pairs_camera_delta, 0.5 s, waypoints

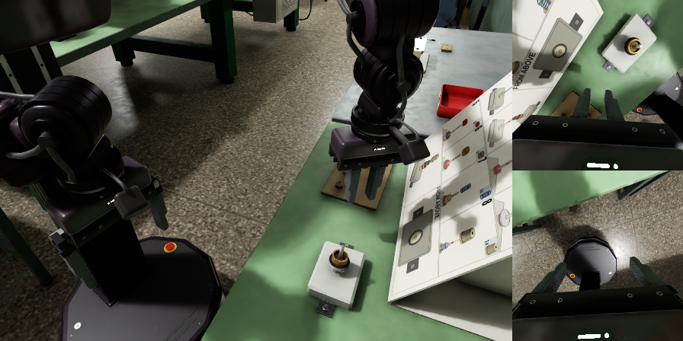R -181 108 466, 4 77 63, -62 51 -59, 110. L 174 37 555, 4 77 63, -99 13 -10, 24. Base. Camera 490, -4 -77 -63

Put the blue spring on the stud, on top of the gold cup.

R: position x=+0 y=+0 z=+0 rotation rx=+0.0 ry=+0.0 rz=+0.0 | L: position x=+67 y=-60 z=+119 rotation rx=+0.1 ry=+0.0 rz=+0.0 | base forward=+0 left=+0 turn_left=+0.0
